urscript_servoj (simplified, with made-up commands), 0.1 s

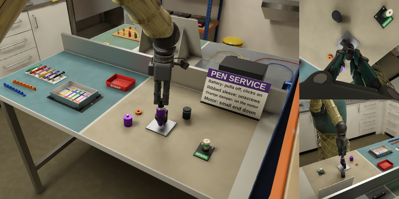R joints 138 8 4 88 -10 -51 67, 833 -260 140, -1 1 -100, -89 -45 1, 18. Torso joints 603. Base. Camera 193 -623 632, 69 45 -56, 55 -84 1
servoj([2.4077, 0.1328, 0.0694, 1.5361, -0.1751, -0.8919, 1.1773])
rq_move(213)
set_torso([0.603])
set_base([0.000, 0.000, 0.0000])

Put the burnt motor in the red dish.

servoj([2.4201, 0.1215, 0.0743, 1.5176, -0.1673, -0.9212, 1.1811])
rq_move(223)
set_base([0.000, 0.000, -0.0002])
